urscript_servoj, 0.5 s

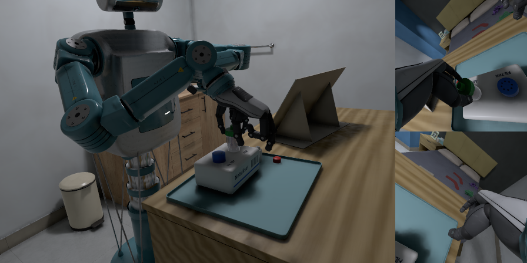R joints 60 32 -43 101 36 -89 51, 581 -179 186, 1 13 -99, 99 -10 0, 35, tips 15 13 124, 15 81 125, 7 44 74. L joints 88 7 -93 105 49 -107 116, 448 -8 151, 0 0 -100, -93 -38 0, 28, tips 15 -17 124, 14 -76 125, 7 -45 63. Torso joints 322. Base. Camera 783 -711 406, -53 79 -31, 84 53 -8
servoj([1.0477, 0.5516, -0.7468, 1.7582, 0.6204, -1.5558, 0.8905]) # right
rq_move(163) # right
set_thumb([0.015, 0.013, 0.124]) # right
set_index([0.015, 0.081, 0.125]) # right
set_middle([0.007, 0.044, 0.074]) # right
servoj([1.5441, 0.1137, -1.6213, 1.8325, 0.8489, -1.8625, 2.0315]) # left
rq_move(181) # left
set_thumb([0.015, -0.017, 0.124]) # left
set_index([0.014, -0.076, 0.125]) # left
set_middle([0.007, -0.045, 0.063]) # left
set_torso([0.322])
set_base([0.000, 0.000, 0.0000])

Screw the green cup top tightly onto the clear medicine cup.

servoj([1.0486, 0.5514, -0.7464, 1.7567, 0.6213, -1.5558, 0.8896]) # right
set_index([0.014, 0.081, 0.125]) # right
servoj([1.5951, 0.3835, -1.6763, 2.0114, 0.8047, -1.2915, 1.3411]) # left
rq_move(221) # left
set_thumb([0.015, -0.043, 0.118]) # left
set_index([0.019, -0.049, 0.118]) # left
